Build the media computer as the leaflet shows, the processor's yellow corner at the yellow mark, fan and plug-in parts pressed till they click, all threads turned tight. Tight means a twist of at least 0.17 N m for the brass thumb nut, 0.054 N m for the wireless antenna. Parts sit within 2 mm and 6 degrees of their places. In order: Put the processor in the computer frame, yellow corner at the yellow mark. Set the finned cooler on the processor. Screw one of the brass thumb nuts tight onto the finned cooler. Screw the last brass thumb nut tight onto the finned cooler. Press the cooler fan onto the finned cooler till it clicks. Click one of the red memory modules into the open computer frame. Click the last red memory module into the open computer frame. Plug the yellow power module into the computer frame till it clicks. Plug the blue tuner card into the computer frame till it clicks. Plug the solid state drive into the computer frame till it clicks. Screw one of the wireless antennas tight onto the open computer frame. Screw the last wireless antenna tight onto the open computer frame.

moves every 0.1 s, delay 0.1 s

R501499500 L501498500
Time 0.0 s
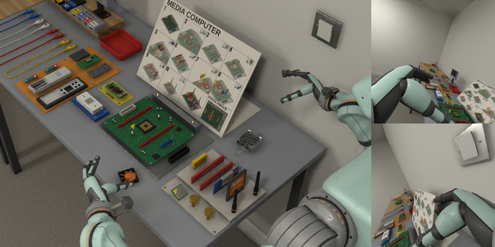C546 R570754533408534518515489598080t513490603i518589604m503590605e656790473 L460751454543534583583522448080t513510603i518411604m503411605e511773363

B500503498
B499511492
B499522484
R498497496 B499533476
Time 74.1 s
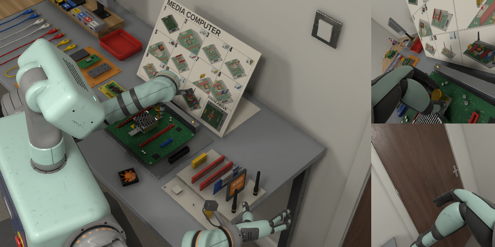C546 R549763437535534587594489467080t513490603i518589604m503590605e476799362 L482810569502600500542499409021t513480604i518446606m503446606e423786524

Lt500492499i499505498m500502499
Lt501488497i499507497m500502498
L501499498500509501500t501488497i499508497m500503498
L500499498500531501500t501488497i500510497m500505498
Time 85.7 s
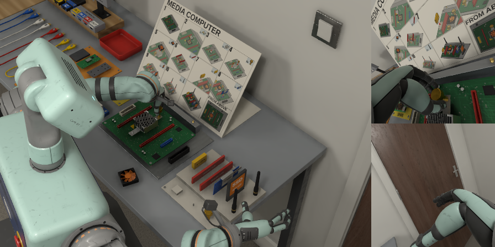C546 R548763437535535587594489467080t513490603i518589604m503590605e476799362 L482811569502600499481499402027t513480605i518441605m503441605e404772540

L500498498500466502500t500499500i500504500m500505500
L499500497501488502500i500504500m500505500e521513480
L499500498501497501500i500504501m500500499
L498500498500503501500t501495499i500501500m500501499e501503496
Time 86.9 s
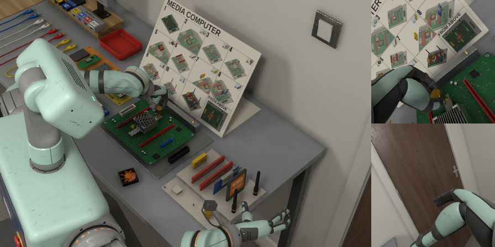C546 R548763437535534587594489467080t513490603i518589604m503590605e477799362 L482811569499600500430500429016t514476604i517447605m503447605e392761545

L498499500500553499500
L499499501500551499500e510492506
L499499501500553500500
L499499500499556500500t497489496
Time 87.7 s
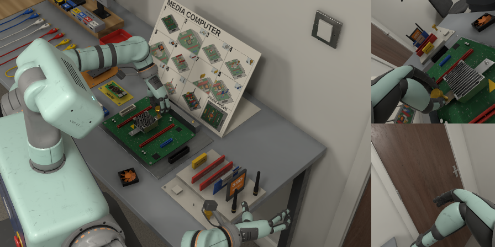C546 R548763437535535587594489467080t513490603i518589604m503590605e476799362 L481811569500600500437500577016t514475604i518447605m503447605e409755551

L501498500500543500500t499495499i500503499m500502499
L501498499t501500500i500499500m500499500
L500498498501489500500t500501500i500499500m500499500
L500498498500462500500t499501500i500498500m500498500
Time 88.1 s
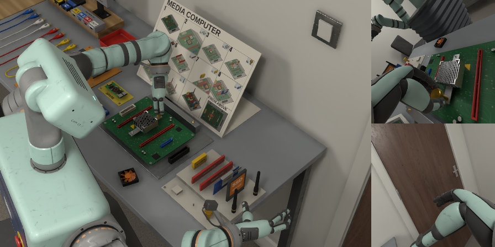C546 R548763437535535587594489467080t513490603i518589604m503590605e476799362 L481811569500600500491500600018t515476604i518446605m503446605e426753550

L499499499500447500500t499501500i500498500m500497500
L499498499500443499500t500501500i500497500m500497500
L500497499500443499500t500502500
L500498499500443499500t500501500m500498500
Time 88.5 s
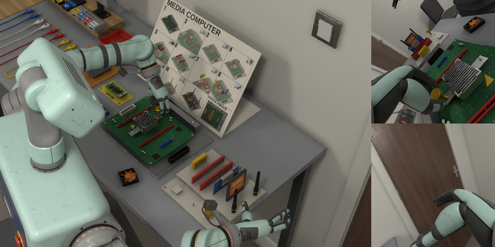C546 R548763437535534587594489467080t513490603i518589604m503590605e476799362 L482811569499600501429499570022t514478604i518443605m503443605e406755551

L500498499500445499500m500498500
L500498499500449499500t499501500i499499500
L500499497499451499500e486504494
L501499497500449499500e492526487
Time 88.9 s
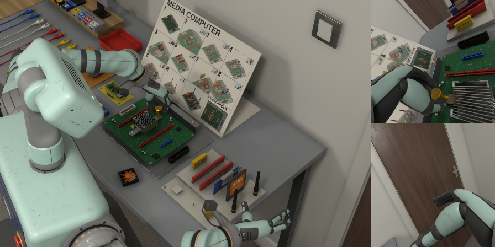C546 R548763437535534587594489467080t513490603i518589604m503590605e476799362 L481811569498600501400498505025t514479604i518442605m503441605e391748551

L500498500501446499500
L500497501501443499500
L500497501501442500500
L500498501501442501500
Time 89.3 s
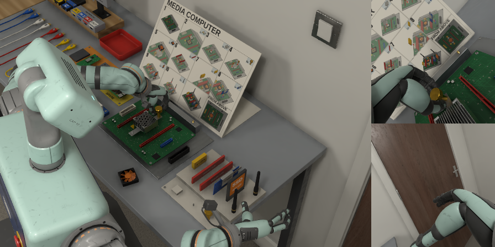C546 R548763437535534587594489467080t513490603i518589604m503590605e476799362 L482811569500600499434499425026t513480604i517441605m503441605e392761545

L500498500501441501500t500497500i500502500m500503500
L499498499501441501500t500495500i500504500m500505500e559546464
L499498499501447501500
L500499497500469502500t500501500i500504500m500505500
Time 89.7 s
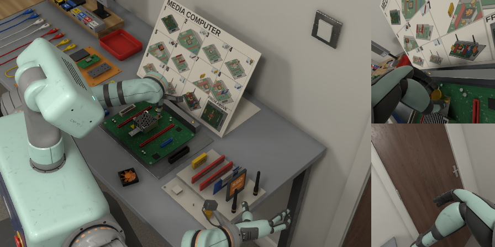C546 R548763437535535587594489467080t513490603i518589604m503590605e476799362 L482811570502600499506499400024t513479604i517442605m503442605e412779534

Li500504500m500505500
Lt500499500i500499500m500501500
L498500499500500501500t501493499i500502499m500501499
Lt501488497i500505498m500502498
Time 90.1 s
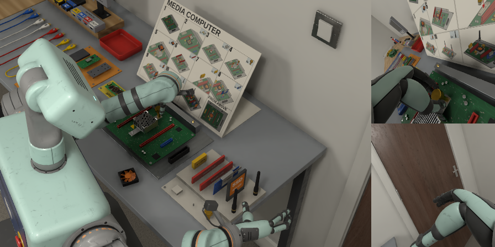C546 R549763437535534587594489467080t513490603i518589604m503590605e476799362 L482811569501600500543499410020t513479605i517446605m503447606e422785526

L500498499500506501500t501487496i500507498m500503498
L500498499501526500500
L499498500500546500500t500489497i500507498m500504499
L498499500499556500500
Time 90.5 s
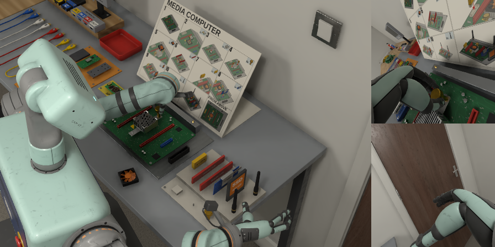C546 R549763437535534587594489467080t513490603i518589604m503590605e476799362 L482811569501600501527501404017t513476604i518446605m503446605e416782531

L499499499499558500500
L499499499500559500500
L499499499500559500500
L499499498499558500500
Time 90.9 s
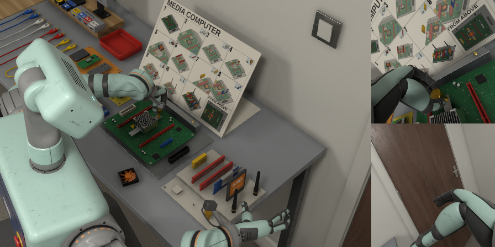C546 R548762437535534587594489467080t513490603i518589604m503590605e476799362 L482811569500600500455500411016t513476604i518447605m503447605e395764544

L499499498499557500500
L499499500499553499500
L499498501500549499500
L499498501500551499500
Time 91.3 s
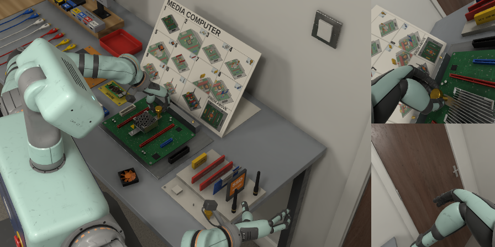C546 R548763437535534587594489467080t513490603i518589604m503590605e477799362 L482811569499600500401499486016t513476604i518447605m503447605e391748550

L500498500499555499500
L500498500499558499500
L500498499500559499500
L500498499500559500500
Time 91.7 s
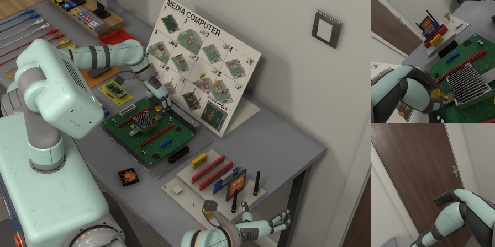C546 R548763437535534587594489467080t513490603i518589604m503590605e477799362 L481811569500600500421500561016t514475604i518446605m503447605e403753551

L500498499500559500500
L501498498500544500500t498490497
L501498498501520500500
hold
